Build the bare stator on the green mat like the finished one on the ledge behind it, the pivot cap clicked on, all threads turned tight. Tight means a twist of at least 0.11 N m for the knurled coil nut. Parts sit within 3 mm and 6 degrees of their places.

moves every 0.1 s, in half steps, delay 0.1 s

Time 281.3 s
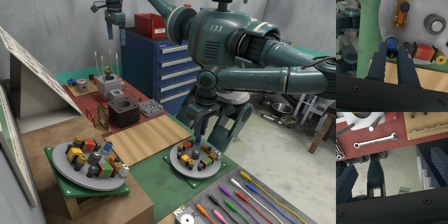C533 R446570509500600501438500578110e468513581 L537618402500600500422500438017e604546372

L500512500
L500512500
L500512500
L500508500
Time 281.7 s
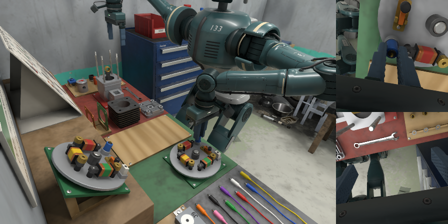C533 R446570509500600501438500578110e468513581 L537620402500600500422500438017e603547372

L500504500
L500502500
hold
hold
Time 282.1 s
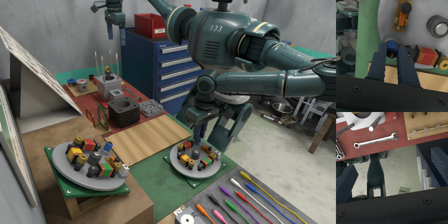C533 R446570509500600501438500578110e468513581 L537621402500600500422500438017e603547372

L500500500500498500528
hold
hold
hold
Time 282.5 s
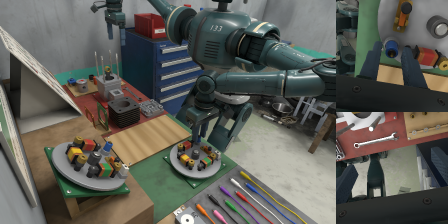C533 R446570509500600501438500578110e468513581 L537621402500600500422500437039e603547372

hold
hold
L500498500
L500484500
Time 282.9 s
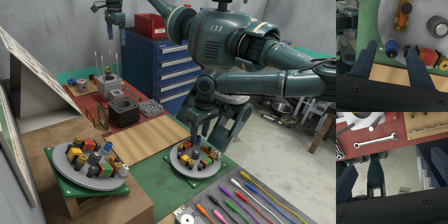C533 R446570509500600501438500578110e468513581 L537621402500600500422500437045e603547372

L500466500
L500446500
L499430498e510470504
L495416493
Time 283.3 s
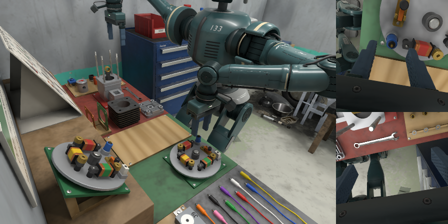C533 R446570509500600501438500578110e468513581 L537610402500600500422500437045e605543373

L492414490500502500500
L488424487
L485440484
L485458484
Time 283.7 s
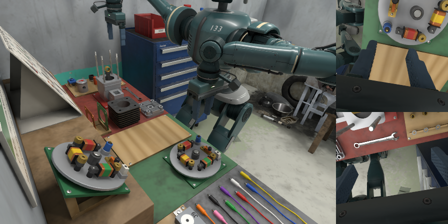C533 R446570509500600501438500578110e468513581 L535595400500600500422500438045e606539374

L488472487
L493486494
hold
hold
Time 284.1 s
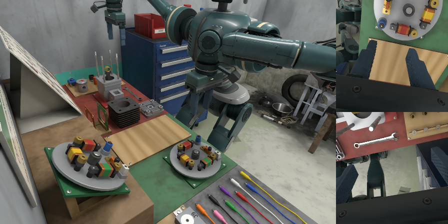C533 R446570509500600501438500578110e468513581 L533589397500600500422500438045e604536374

hold
Re498492501 L515500490500500500480e520498501
L533502480e541504505
L549518472
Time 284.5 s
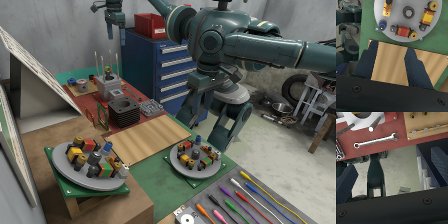C533 R446569509500600500438500578110e467511581 L536589395500600500422500438031e608537374

L554540469
L540568475
L523588487
L510588494
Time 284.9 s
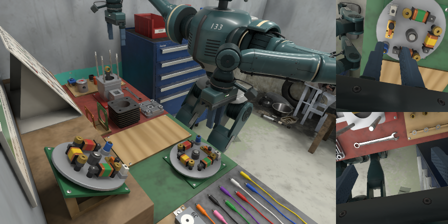C533 R446570509500600500438500578110e467512581 L545603390500600500422500438025e619544376

L503576497
L502556499
L500536500
L500518500
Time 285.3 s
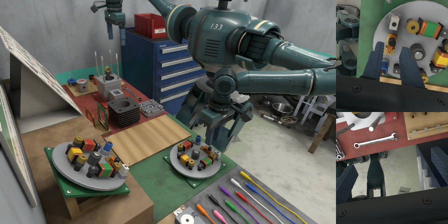C533 R446570509500600501438500578110e467512581 L546616390500600500422500438025e618547376

hold
hold
hold
hold
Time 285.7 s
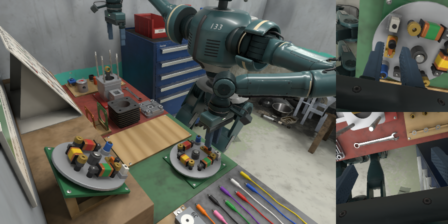C533 R446570509500600501438500578110e467511581 L546617390500600500422500438025e618548376

L498504501
L498510501500498500500
L498520501
L500524500
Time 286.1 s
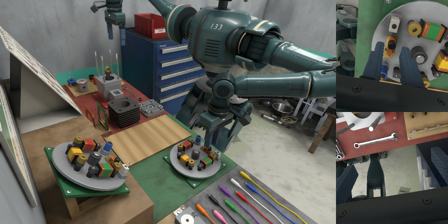C533 R446570509500600501438500578110e467511581 L545618390500600500422500437025e618548376

L500518500
L500510500
L500506500
hold
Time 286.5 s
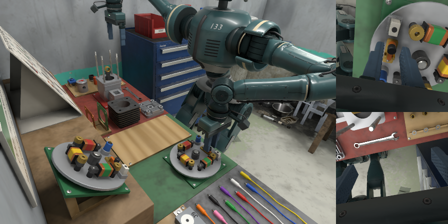C533 R446570509500600501438500578110e467511581 L545622390500600500422500437025e617549375

hold
hold
L500500500500500500475
hold
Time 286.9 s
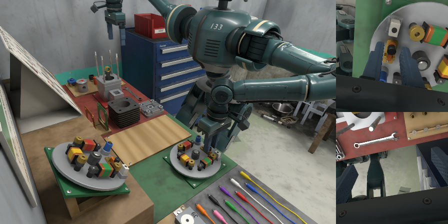C533 R446570509500600501438500578110e467511581 L545622390500600500422500437025e617549375

hold
hold
hold
hold
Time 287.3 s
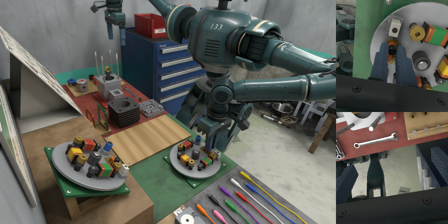C533 R446570509500600501438500578110e467511581 L545622390500600500422500437012e617549375

hold
hold
L499498498
hold
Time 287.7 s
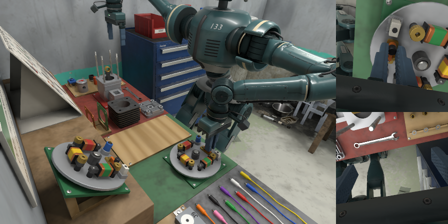C533 R446570509500600501438500578110e467512581 L545622390500600501422500437012e617549375

L500496500
Le496492500
hold
hold
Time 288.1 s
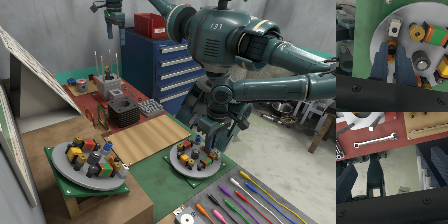C533 R446570509500600501438500578110e467512581 L545622390500600500422500437012e617548375

L499496498500500500536
hold
hold
L501500502
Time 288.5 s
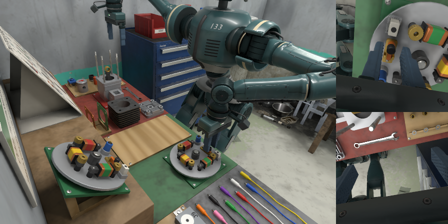C533 R446570509500600501438500578110e467511581 L545621390500600500422500437035e617548375

hold
hold
L500498500
L500482500
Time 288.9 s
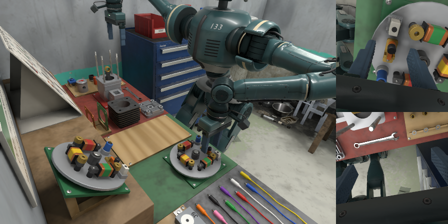C533 R446570509500600501438500578110e467511581 L545621390500600500422500437048e617548375

L500462500
L499438503
L493418505
L481408512e481468497
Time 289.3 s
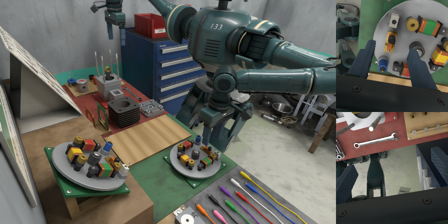C533 R446570509500600501438500578110e467511581 L544608391500600500422500437048e618546376

L469410519e467460492
L460426525
L457446526
L461466522
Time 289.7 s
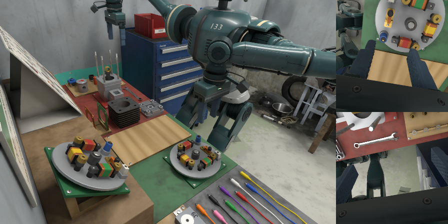C533 R446570509500600501438500578110e467511581 L536592395500600500422500437048e608538374

L472480516500502500500
L486492508
L496498501
hold
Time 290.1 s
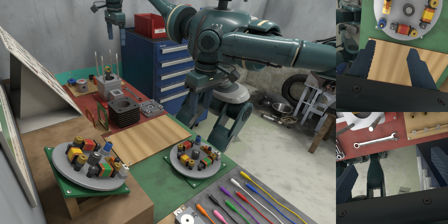C533 R446570509500600501438500578110e467511581 L533589398500600500422500438048e604536374

hold
hold
hold
hold
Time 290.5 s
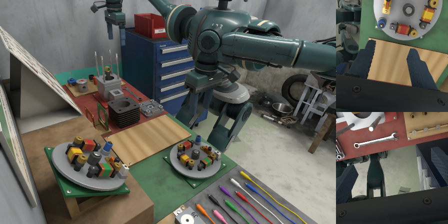C533 R446570509500600501438500578110e467511581 L533589397500600500422500438048e604536374

hold
hold
hold
hold
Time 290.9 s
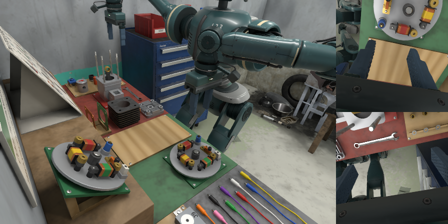C533 R446570509500600501438500578110e467512581 L533589397500600500422500438048e604536374

hold
hold
hold
hold
